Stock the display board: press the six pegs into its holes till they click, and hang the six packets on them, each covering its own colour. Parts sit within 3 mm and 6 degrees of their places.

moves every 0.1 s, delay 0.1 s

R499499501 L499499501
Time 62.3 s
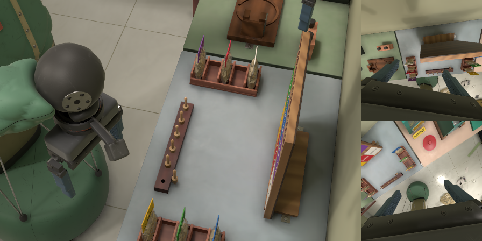C554 R466683360500600500444500417110e345648328 L573696462500600500444500417110e529658580

L499498501 B501497501
B502491502
R498499499 B505482505
B507473508
B510464510
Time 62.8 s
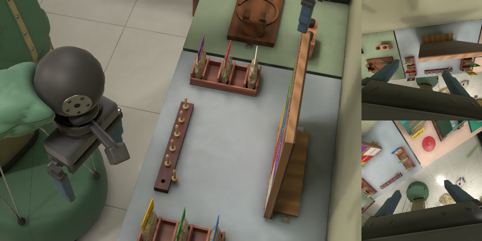C554 R466683355500600500446500416110e345648321 L571696459500600500445500416110e526658575

B512456511
B513451512
B514445514
B515443515
B517439516
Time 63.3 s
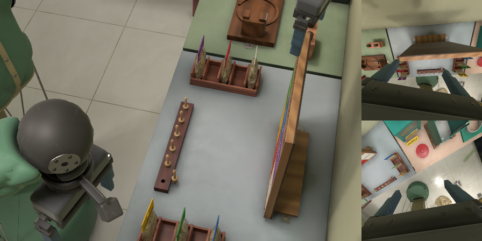C554 R465683333500600500450500414110e345648294 L564696442500600500450500414110e513658557

B517438516
B516441516
B515443515
B515446514
B513452512
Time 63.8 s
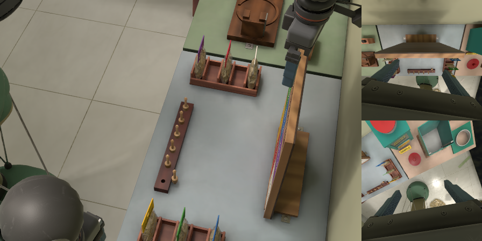C554 R465684307500600500455500411110e348648262 L558696422500600500455500411110e500658534

B511458511
B509465509
B508473507
B505482505
B502491503
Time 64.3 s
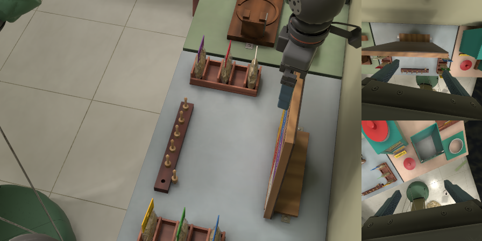C554 R466684294500600500458500409110e351647245 L555696411500600500458500409110e493658522

hold
hold
hold
hold
hold
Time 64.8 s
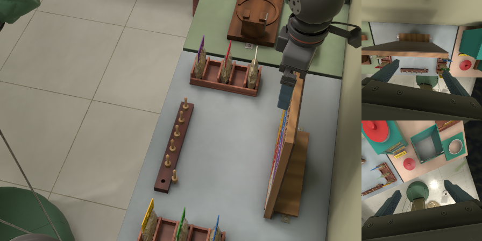C554 R466683294500600500458500409110e350648244 L555696412500600500458500409110e493658522

hold
hold
hold
hold
L499499500
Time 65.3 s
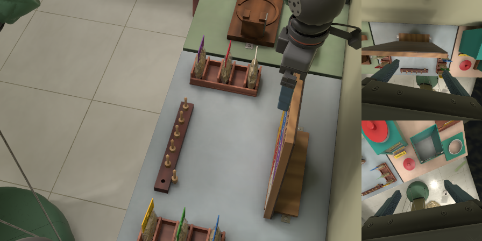C554 R466683294500600500458500409110e350648244 L555696412500600500458500409110e493658522

R499499500 L498500498499499500500
L496500496497498501500
L494501493495497502500
L493502491493496503500e504505496
L491502488491494504500e503505497
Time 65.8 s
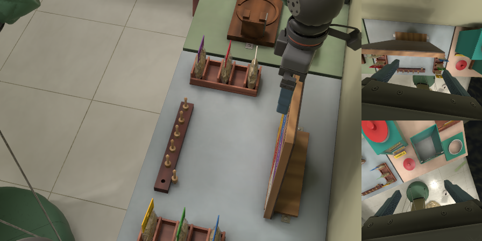C554 R466684294500600500458500409110e351648244 L553697409498600495461494408110e493659522

L490501485490493504500e503506498
L488501483489492505500e504509499
L486500480487490507500e504509500
L485499478485488509500e504510501
L483496477484487511500e503510502
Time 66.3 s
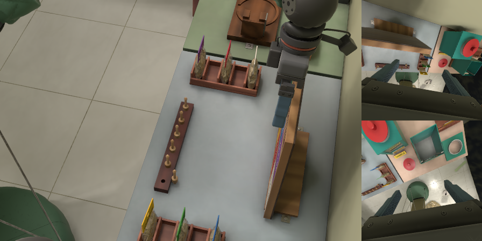C554 R466684294500600500458500409110e351647244 L547698398489595470481469407110e493663526

L482493476483485514500e503513503
L482489475482483516500e503514504
L482486475482482518500e503514505
L482482476482481521500e502514506
L485477478482480523500e502515506
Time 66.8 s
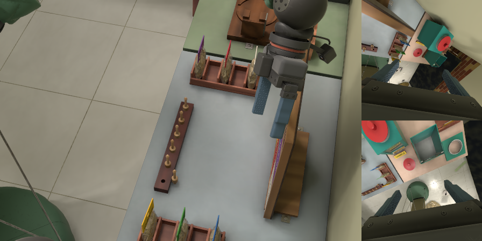C554 R466684294500600500458500409110e351648244 L538692385477574437524441423110e492668532

L487474479481480526500e502516506
L490471482481479529500e501516508
L494468486482478533500e500517509
L499466490482478536500e500517509
L503466494482478539500e499518510
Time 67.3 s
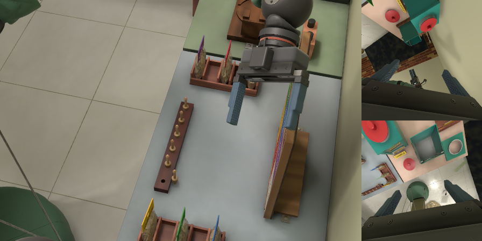C554 R466684294500600500458500409110e351648244 L534677376478534408581454464110e491675539

L509466500482479540500e499518510
L514470505483480543500
L519474510483480546500
L523479515483481547500
L527485520482481548500
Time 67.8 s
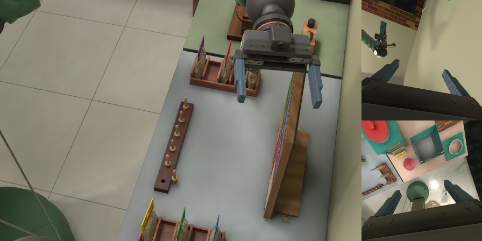C554 R466684294500600500458500409110e351648244 L543663379505495400596528504110e487683548

L529493523483482549500
L528503527483483549500
L528511530483482550500
L526520533483482549500
L522527534483482549500
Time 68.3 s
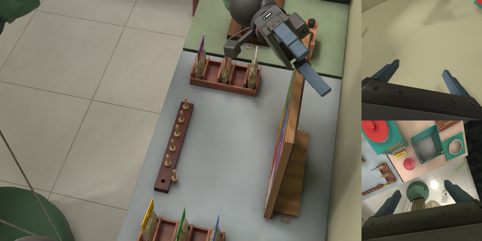C554 R466683294500600500458500409110e351647244 L559666395548490413530595505110e482691557

L516535535484482547500
L510541536485481546500e492508510
L503546536486480546500e492508510
L496547535488480543500e493509509
L489551535489479543500
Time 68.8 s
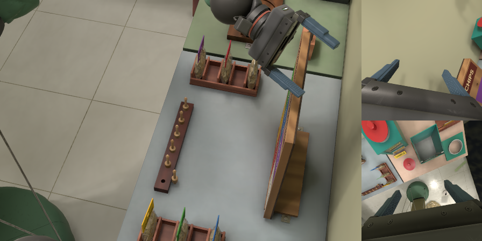C554 R466683294500600500458500409110e351648244 L564687412571519432456587477110e477696564

L482550534491479540500
L475550534493479538500
L470547534495478536500
L464543533496478534500
L461539531498479532500
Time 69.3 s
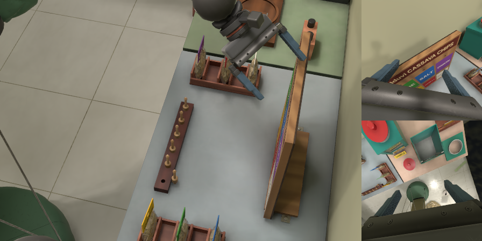C554 R466683294500600500458500409110e351648244 L550717433563565457427530438110e468701572

L458536530500480530500
L458530529502482527500
L458525527503483524500
L458521526504483523500
L460517524505485521500
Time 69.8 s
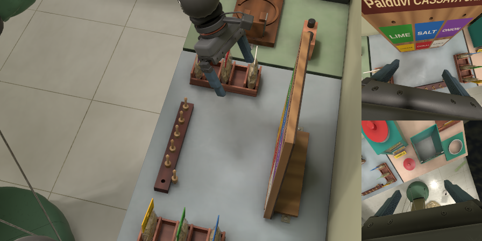C554 R466683294500600500458500409110e351648244 L528734449535591477447499415110e462703578

L463513522506487518500
L465510521506488516500
L467506519506489514500
L471504517506491512500
L476503514506493510500
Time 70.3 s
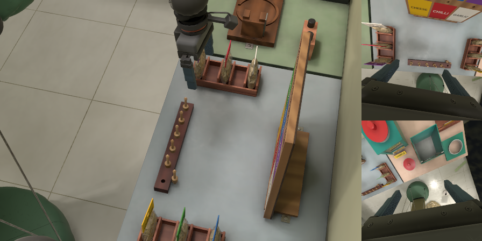C554 R466683294500600500458500409110e351648244 L510740461511599493468496405110e458704581

L480501511505494508500
L484500509504495506500
L487500507503497504500
L491499504502498503500
hold
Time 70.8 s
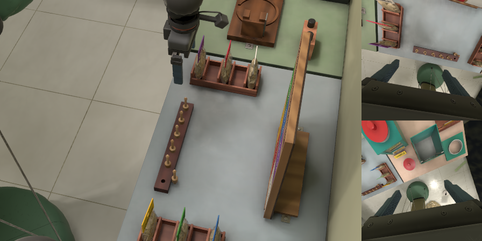C554 R466683294500600500458500409110e351648244 L502741466500600500476500403110e457704582

L498498500
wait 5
L498497499
hold
hold
L499507501500500500460
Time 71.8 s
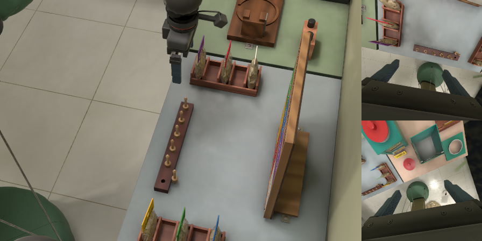C554 R466683294500600500458500409110e351648244 L502741466500600500476500403110e457704582

L500518503500500500460
L500531505500500500460
L501539506500500500460
L501543507500500500460
L501544507500500500460
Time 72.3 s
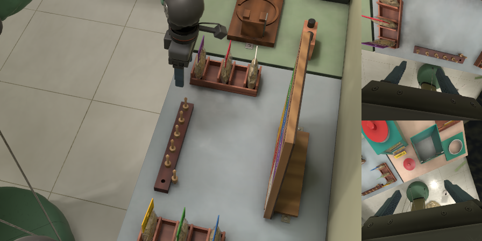C554 R466683294500600500458500409110e351648244 L502756468499600500476500403058e453707585

L500544507500500499479
L501541506
L500534506
L500523504
L500511502
